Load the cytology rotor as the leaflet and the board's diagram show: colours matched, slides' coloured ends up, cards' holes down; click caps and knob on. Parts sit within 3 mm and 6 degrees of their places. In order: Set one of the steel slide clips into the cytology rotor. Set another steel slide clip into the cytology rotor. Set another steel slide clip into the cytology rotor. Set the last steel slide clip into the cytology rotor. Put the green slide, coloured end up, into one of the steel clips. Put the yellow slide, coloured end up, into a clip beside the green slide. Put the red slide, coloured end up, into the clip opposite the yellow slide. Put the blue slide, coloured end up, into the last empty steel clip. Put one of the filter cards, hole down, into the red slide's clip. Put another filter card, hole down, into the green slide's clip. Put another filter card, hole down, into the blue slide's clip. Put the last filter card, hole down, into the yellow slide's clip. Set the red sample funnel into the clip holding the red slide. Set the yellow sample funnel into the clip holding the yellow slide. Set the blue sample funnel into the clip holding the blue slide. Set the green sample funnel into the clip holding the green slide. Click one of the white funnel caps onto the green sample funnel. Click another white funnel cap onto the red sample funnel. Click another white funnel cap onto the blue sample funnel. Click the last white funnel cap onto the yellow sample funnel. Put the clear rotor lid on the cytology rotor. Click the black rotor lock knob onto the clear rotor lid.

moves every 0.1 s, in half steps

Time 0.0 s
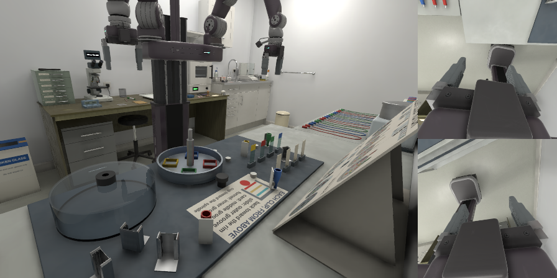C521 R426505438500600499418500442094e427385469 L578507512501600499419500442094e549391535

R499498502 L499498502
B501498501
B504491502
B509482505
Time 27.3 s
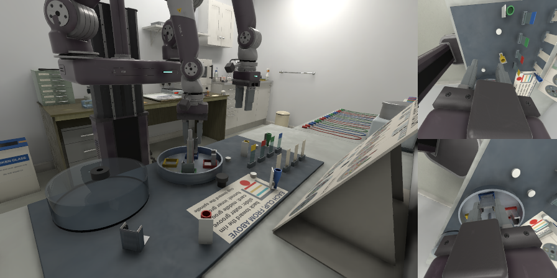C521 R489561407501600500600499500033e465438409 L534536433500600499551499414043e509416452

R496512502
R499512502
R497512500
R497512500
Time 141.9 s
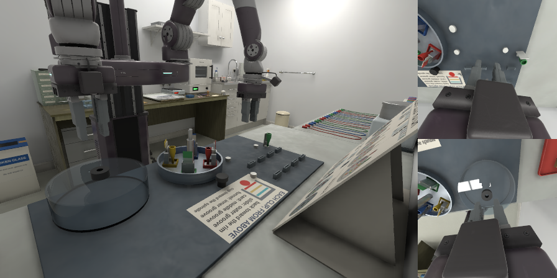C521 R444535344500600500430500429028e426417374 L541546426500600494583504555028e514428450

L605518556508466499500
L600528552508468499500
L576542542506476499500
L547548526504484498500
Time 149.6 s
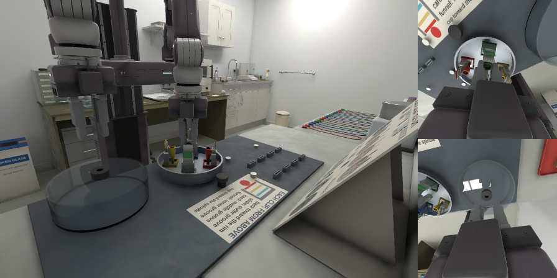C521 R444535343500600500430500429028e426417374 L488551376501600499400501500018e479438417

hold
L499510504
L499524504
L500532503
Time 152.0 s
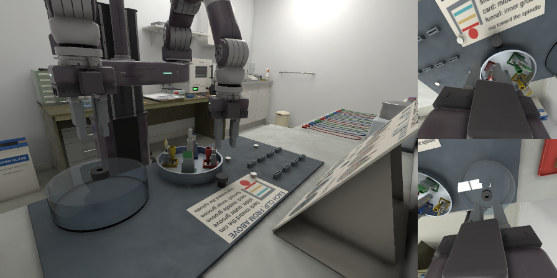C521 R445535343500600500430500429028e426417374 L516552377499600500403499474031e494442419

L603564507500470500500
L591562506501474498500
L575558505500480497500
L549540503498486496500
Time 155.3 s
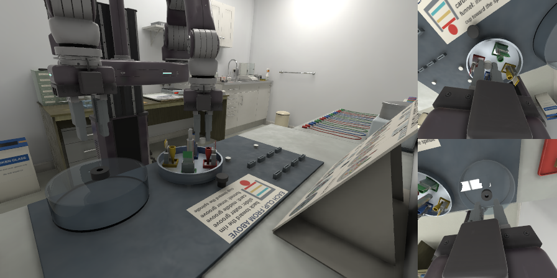C521 R444535344500600500430500429028e426417374 L495546376501600499400501493017e483435420

L449534503502514501500
L477534501
L493514503499502502500
hold
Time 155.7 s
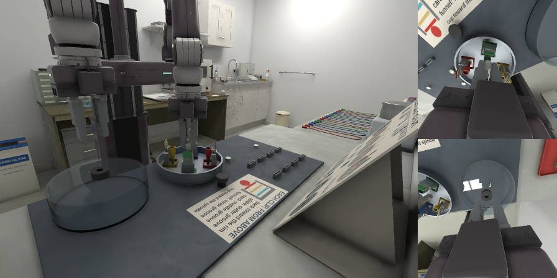C521 R444535343500600500430500429028e426417374 L488551376501600500400501500017e479439417

hold
L502506504
L502516504
L502518504
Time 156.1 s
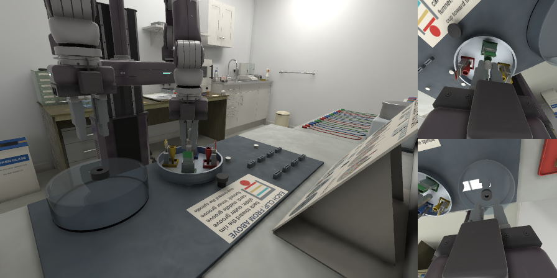C521 R444535344500600500430500429028e426417374 L488553376500600500400500500017e480440417

L500512503
L500506503
L499504504
L500504503
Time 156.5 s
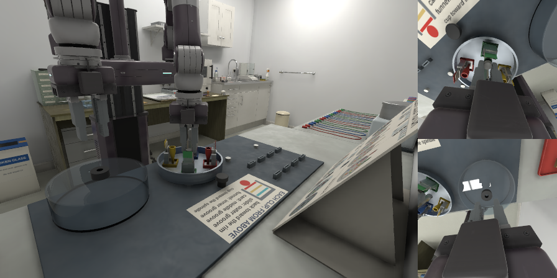C521 R444535343500600500430500429028e426417374 L488555377500600500400500500017e480441416

L500504503
hold
hold
L500496500
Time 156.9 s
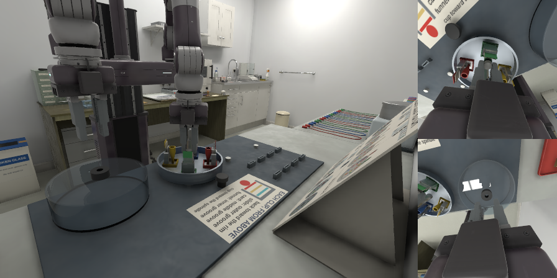C521 R444535344500600500430500429028e426417374 L488555377500600500400500500017e480442416

L500490500
L500490500
hold
L499500504
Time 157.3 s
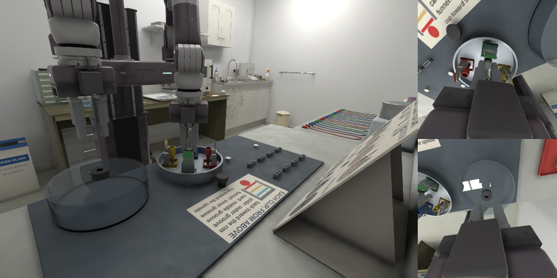C521 R444535343500600500430500429028e426417374 L488554376500600500400500500017e480441416

L500504503
L500506503
L499506502
L499504502
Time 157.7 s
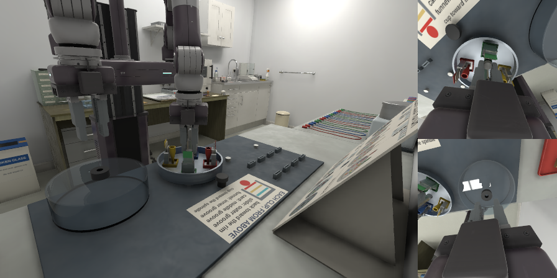C521 R444535343500600500430500429028e426417374 L488555376501600500400501500017e480442416

hold
hold
hold
L499496504
L501490506
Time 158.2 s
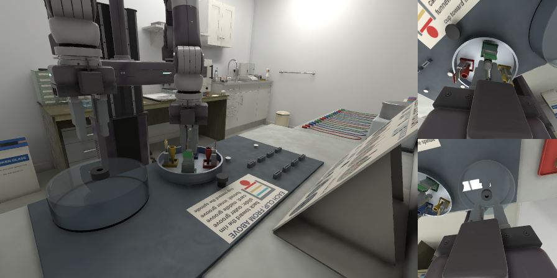C521 R444535343500600500430500429028e426417374 L488555376501600500400501500017e480442416

L499490504
L499494504
L499500504
L500504503
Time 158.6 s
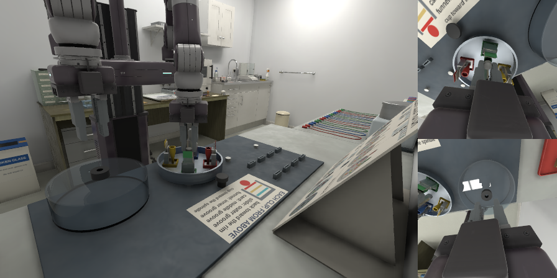C521 R444535344500600500430500429028e426417374 L488554377501600500400501500017e480441417

L500508503
L500506503
L500504503
hold
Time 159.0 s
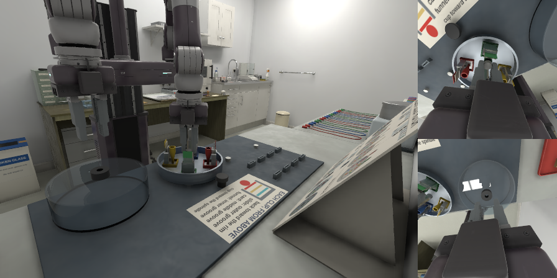C521 R444535344500600500430500429028e426417374 L488555377500600500400500500017e480442416

hold
hold
L501496498
L500490497
L500490497
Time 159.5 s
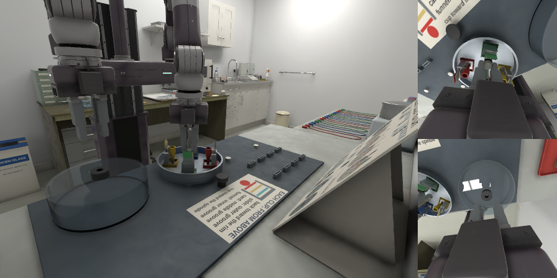C521 R444535343500600500430500429028e426417374 L488555376500600500400500500017e480441416

hold
L500500503
L500504503
L500508503
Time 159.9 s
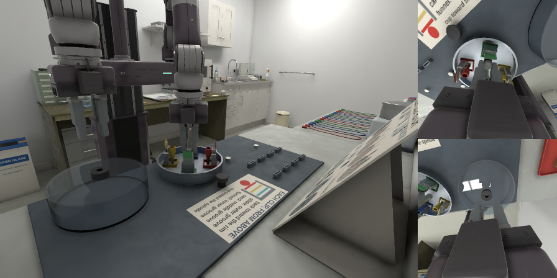C521 R444535344500600500430500429028e426417374 L488555376501600500400501500017e480442416

L499508502
hold
hold
hold
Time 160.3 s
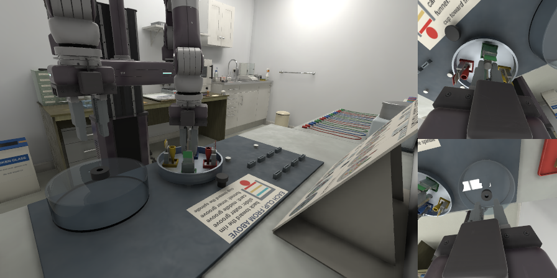C521 R444535343500600500430500429028e426417374 L488556376501600500400501500017e480442416

L499504504
L500510503
L500514503
L500520503
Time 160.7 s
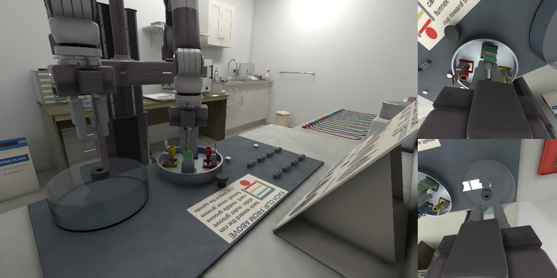C521 R444535344500600500430500429028e426417374 L488557376501600499400501500017e480443416

L500520503
L501518506
L501506506
L502494504
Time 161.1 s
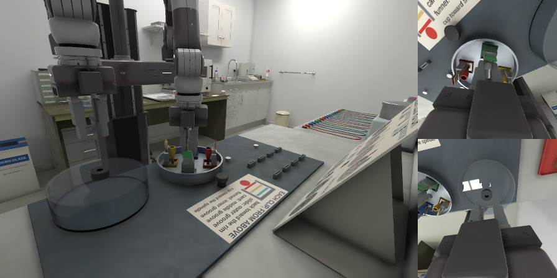C521 R444535344500600500430500429028e426417373 L488557376500600499400500500017e480443416

L500490503
L500486503
L499488504
hold
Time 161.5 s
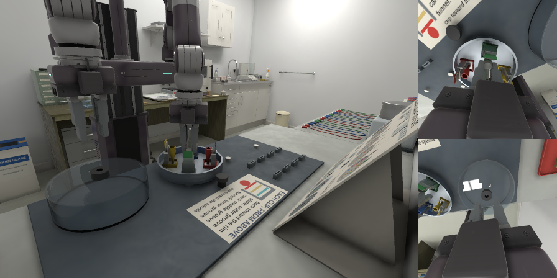C521 R444535344500600500430500429028e426417374 L488555376500600500400500500017e480442416

hold
hold
L499504502
L498510503500500500511
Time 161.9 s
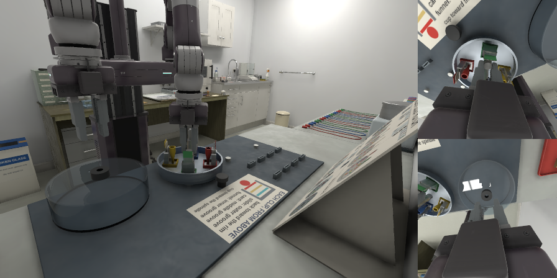C521 R444535343500600500430500429028e426417374 L488556376500600500400500500017e480442416

hold
hold
hold
L499494502
L500474503
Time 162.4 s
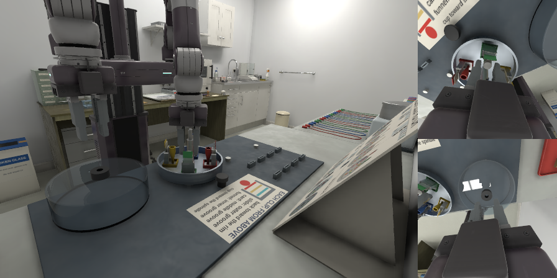C521 R444535343500600500430500429028e426417374 L488556376500600500400500500028e480442416

L504448505500494500500
L514426515500476500500
L526418526500454500500
L539432538500430500500
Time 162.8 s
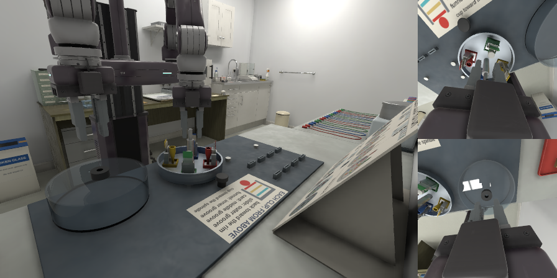C521 R444535343500600500430500429028e426417374 L491542378500600499402500483028e481431422

L549458545500412500503
L554482548500404500500
L556498550500404500500
L554510551500406500500
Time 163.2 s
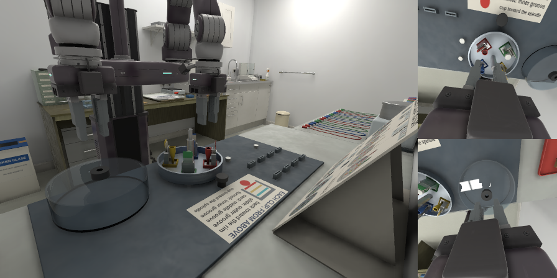C521 R444535343500600500430500429028e426417374 L502537388500600499433499426031e487425428

L552520552500404500500
L551536549500404500500
L550556548502408501500
L544580541500422500500
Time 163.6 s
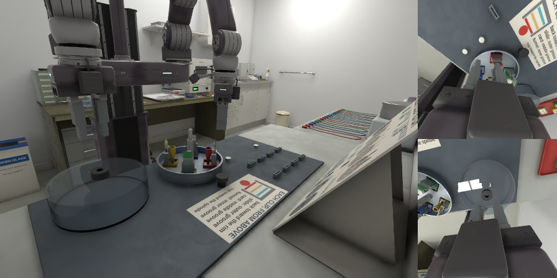C521 R444535344500600500430500429028e426417374 L513545398499600499497499400031e495429431

L534596532501440498500
L518596520501464498500
L507580510498484499500
L501546506
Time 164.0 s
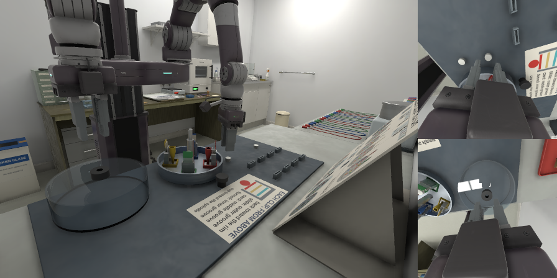C521 R445535343500600500430500429028e426417374 L518564402499600500527500404031e503444427

hold
L497500500
hold
hold
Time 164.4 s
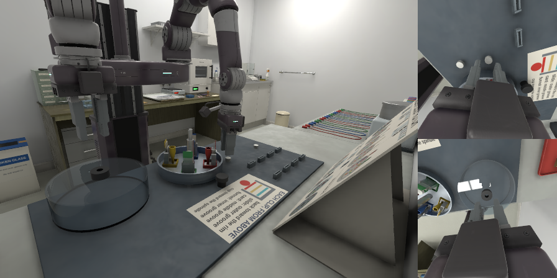C521 R444535344500600500430500429028e426417374 L518567402500600499527499404031e503446426

hold
hold
L500498500
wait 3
L502512501
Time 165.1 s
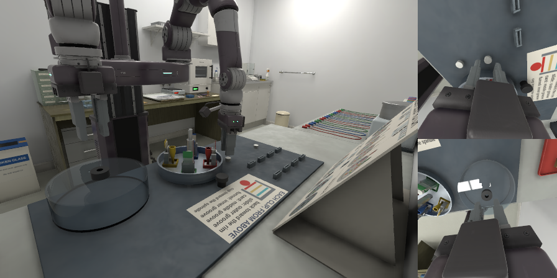C521 R444535344500600500430500429028e426417374 L518567402500600499527499404031e503446426

L502524501501500498500
L502528501
L499524502
L499514502
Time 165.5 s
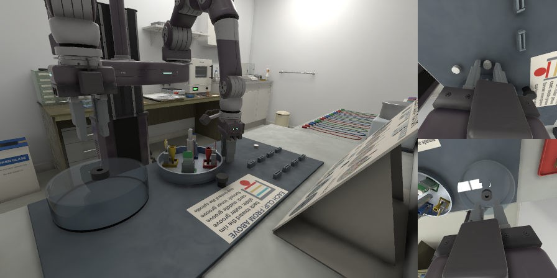C521 R444535343500600500430500429028e426417374 L518572402500600500527500404031e503451425

L499504502
hold
hold
L499498502500502500479
hold
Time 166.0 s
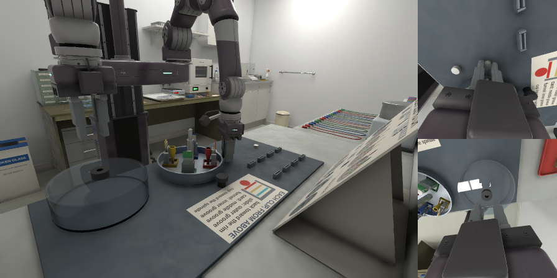C521 R444535344500600500430500429028e426417374 L518573402500600500526500403017e503451425

hold
hold
L500486503500500500493
L500462503
L497432500
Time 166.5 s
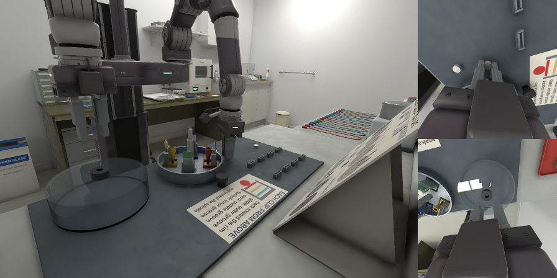C521 R444535343500600500430500429028e426417374 L518569402501600500526499403017e503448425

L492408497500502500500
L482396487500508500500
L467394477502514501500
L446416462502522501500
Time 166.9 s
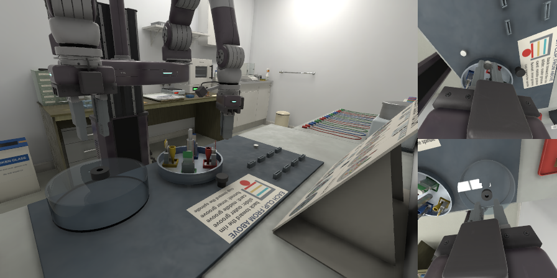C521 R444535344500600500430500429028e426417374 L515549399501600499521499402017e497432430

L426454445502532501500
L430502447500530503500
L453544466499520502500
L478554487499510502500
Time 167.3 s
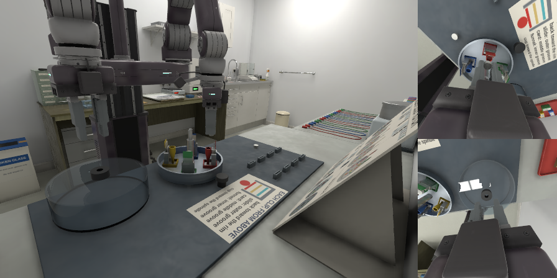C521 R444535343500600500430500429028e426417374 L502547389501600500502500400017e488432425

L492530497
hold
L498498503
hold
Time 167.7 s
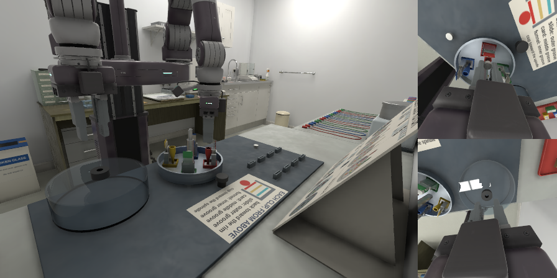C521 R444535344500600500430500429028e426417374 L501551388500600499500499400017e488435423

hold
L500510500
L500518500
L499516502
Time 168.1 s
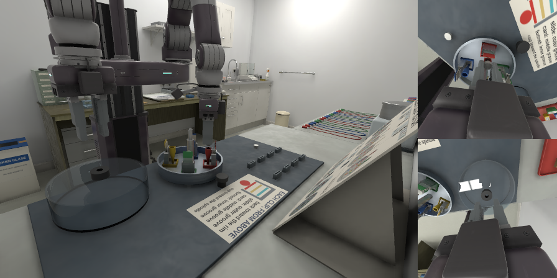C521 R444535343500600500430500429028e426417374 L501553388500600500500500400017e488437422

L499510502
L499506502
L500506503
L500506503
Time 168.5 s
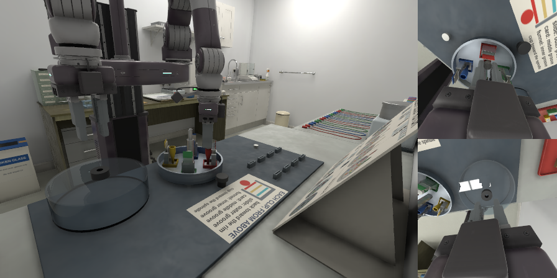C521 R444535344500600500430500429028e426417374 L501555388500600499500499400017e489438421

L500504503
hold
hold
L499504502
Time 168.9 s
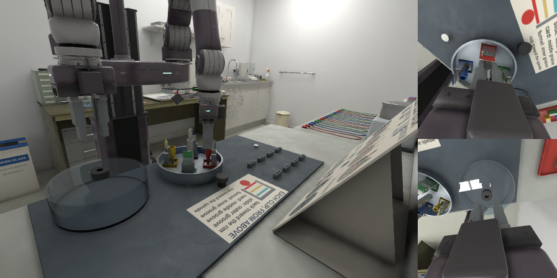C521 R444535343500600500430500429028e426417374 L501556388500600499500499400017e489439421

L499510502
L499516504
L499522504
L500522503
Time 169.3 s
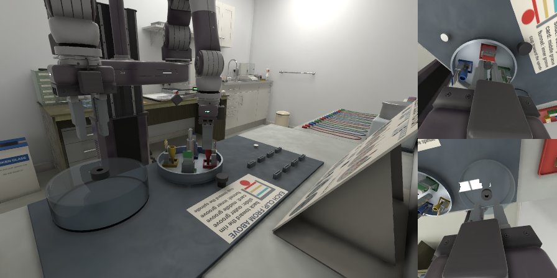C521 R444535344500600500430500429028e426417373 L501557388501600499501499400017e489440421

L500518503
L502508504
L502496504
L500490503
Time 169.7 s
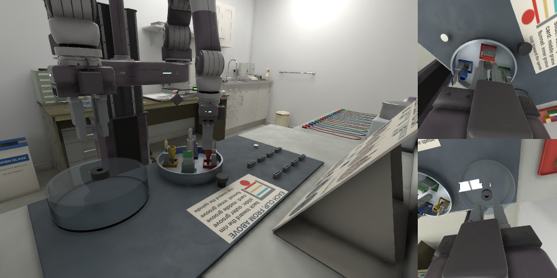C521 R444535343500600500430500429028e426417374 L501556388500600499500499400017e489439421

L499486502
hold
hold
L499498504
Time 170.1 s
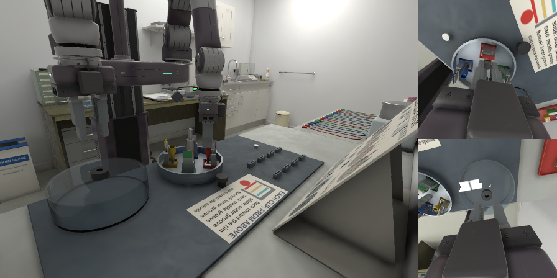C521 R444535344500600500430500429028e426417374 L501555388500600499500499400017e489438422

hold
L500500503
L500504503
L499508504500502500511
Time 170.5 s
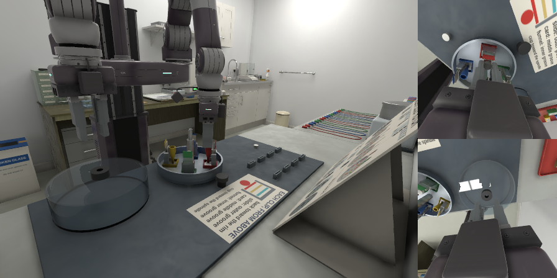C521 R444535343500600500430500429028e426417374 L501555388500600500500500400017e489438422

L499506504
hold
hold
L500496503
L501476506500498500500
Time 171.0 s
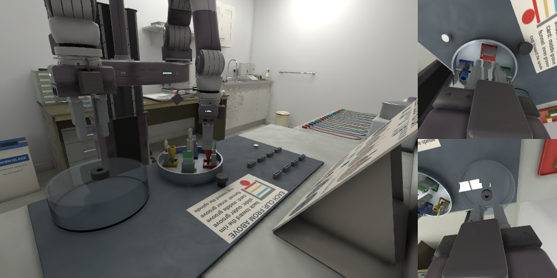C521 R444535343500600500430500429028e426417374 L501556388500600500500500400028e489439421

L502454511500492500500
L508448537500470500500
L514458566500448500500
L519488590500430500500
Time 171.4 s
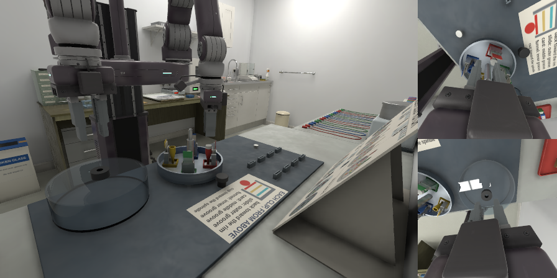C521 R444535343500600500430500429028e426417374 L502547395500600499520499402028e489430428

L521520601500420500503
L520554593500426500500
L517574573501442498500
L509580546503466500500
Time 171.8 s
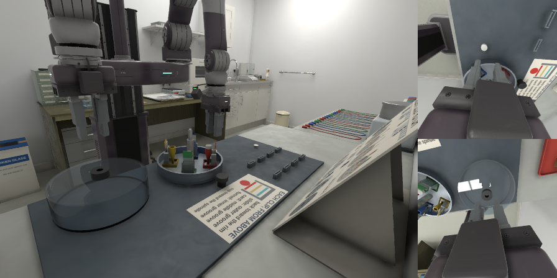C521 R444535344500600500430500429028e426417374 L507557413500600499565499424031e496433432

L503572524500484500500
L500544510
L499514504
hold
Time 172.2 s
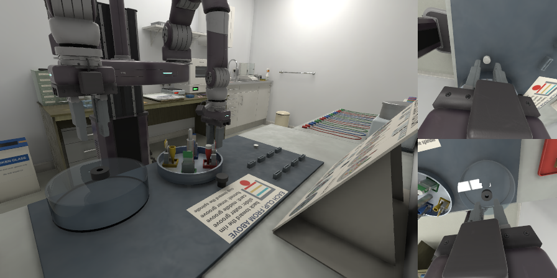C521 R444535343500600500430500429028e426417374 L507567416500600499571500429031e499441430

hold
L499512502
L499526502
L499530502
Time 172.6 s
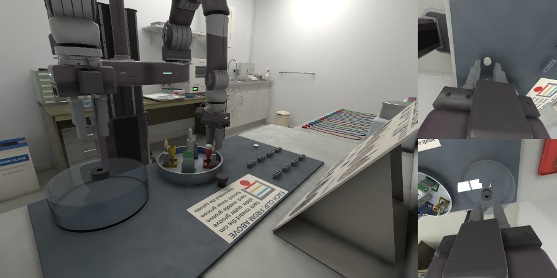C521 R444535344500600500430500429028e426417374 L507569416500600499571500429031e500444429

L500524503498498499500
L499514504
hold
hold
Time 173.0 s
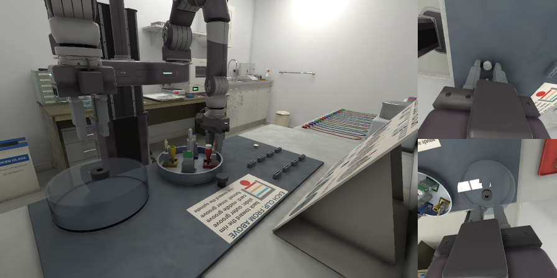C521 R444535344500600500430500429028e426417374 L507573416501600499571499430031e500447428

hold
L500500500500500500479
hold
L499498502
hold
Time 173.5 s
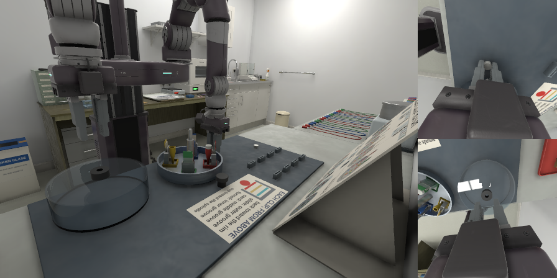C521 R444535344500600500430500429028e426417374 L507573416500600499571499430017e500447428

L499494502500500500493
L499474502
L498448499
L492422494500492500500
